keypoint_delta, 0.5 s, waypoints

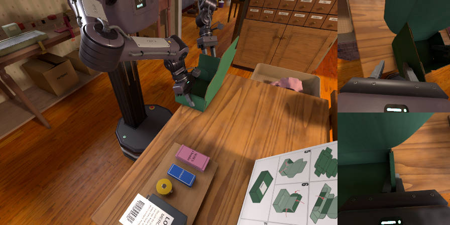R 90 530 574, 40 88 -25, -53 0 -85, 9. L 204 461 824, 18 82 -54, -77 -23 -60, 52. Base. Camera 1324, -3 72 70, 100 4 0

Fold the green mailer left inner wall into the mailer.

R500500500497499496503499504 L485493438531528532507515575
